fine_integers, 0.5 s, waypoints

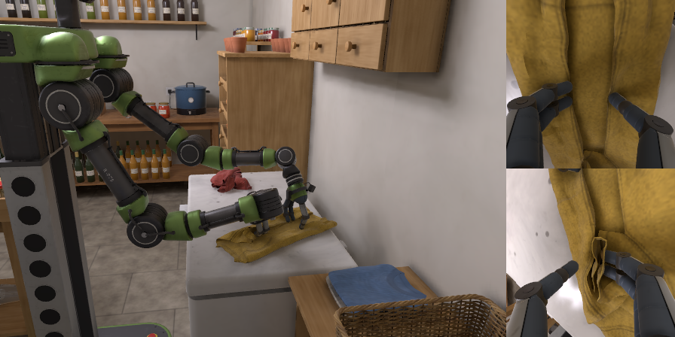R 573 -89 898, 8 51 -85, 34 -82 -46, 32, tips 0 -25 145, 12 23 147, -12 24 146. L 729 -29 871, 3 2 -100, 36 -93 -1, 50, tips 0 34 146, 12 -33 146, -12 -33 147. Base. Camera 392 -1189 1484, 14 94 -32, 99 -15 1
57275,-8858,89792,-25785,-4236,-2332,3181,0,-2535,14510,1151,2348,14680,-1151,2363,14646,72882,-2855,87105,-30716,-5758,-488,4982,0,3402,14553,1151,-3291,14643,-1152,-3288,14660,0,0,0

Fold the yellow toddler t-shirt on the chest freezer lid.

57573,-9587,89636,-25786,-4236,-2329,1649,0,-1788,14508,1152,1448,14681,-1152,1461,14647,72890,-2839,87054,-30712,-5755,-484,5023,0,3472,14564,1151,-3299,14638,-1151,-3289,14693,15,0,0
